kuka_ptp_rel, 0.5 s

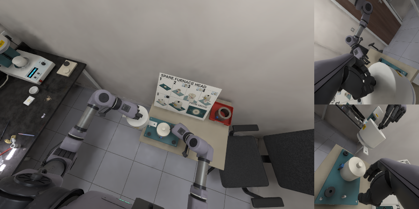R joints -12 -2 98 -148 64 99, 369 -68 966, 20 -6 -98, 38 93 2, 42, tips 15 18 125, 23 75 126, 5 75 126, -11 40 66, -27 38 59. L joints -3 29 100 -105 86 78, 371 202 1087, 27 -18 -95, 22 97 -12, 23, tips 15 -27 124, 22 -66 126, 5 -65 125, -12 -43 55, -28 -40 51. Torso joints 694. Base. Camera 213 18 1781, 34 11 -93, 31 -95 0

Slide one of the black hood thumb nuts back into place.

R: PTP_REL {A1 -0.05, A2 10.12, A3 -2.87, A4 12.94, A5 5.64, A6 14.70}
R: GRIP(42.2)
L: PTP_REL {A1 1.33, A2 -16.22, A3 5.19, A4 -16.31, A5 6.54, A6 4.23}
L: GRIP(8.1)
